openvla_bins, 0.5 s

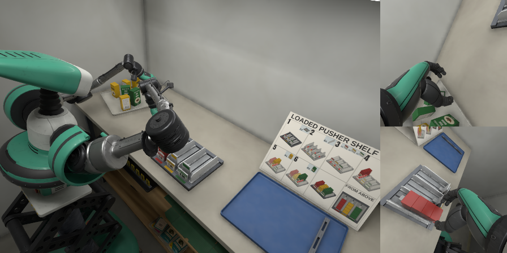R -108 28 965, -15 70 70, 70 58 -43, 51, tips 15 14 124, 24 80 126, 6 80 125, -10 40 66, -22 39 60. L -227 -192 1259, -13 66 74, -97 9 -24, 63, tips 15 -8 124, 24 -86 126, 6 -86 126, -10 -40 66, -22 -39 59. Base. Camera 772, 6 -80 -60

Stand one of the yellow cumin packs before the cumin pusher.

128 128 128 128 128 128 136 128 128 128 128 128 128 128 128 128 128 128 128 128 128 128 117 99 168 118 75 81 167 128 128 128 128 128 128 128 128 128 128 128 128 128 128 128 128 128 128
